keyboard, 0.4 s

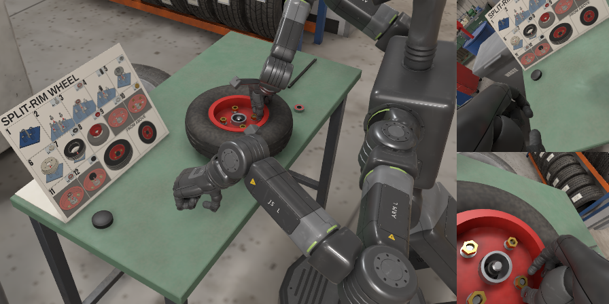R 81 858 1147, 0 100 -1, -22 1 97, 10, tips 14 28 124, 16 61 125, 6 44 74, -10 40 66, -21 39 60. L -65 771 697, -1 100 0, 92 1 -39, 9, tips 18 -30 106, 18 -65 108, 6 -43 74, -10 -40 66, -21 -39 59. Base. Camera 940, 0 66 75, 100 0 0

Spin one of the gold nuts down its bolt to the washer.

R> a16 s5 x4 thumb 2 2 0 index 0 2 0
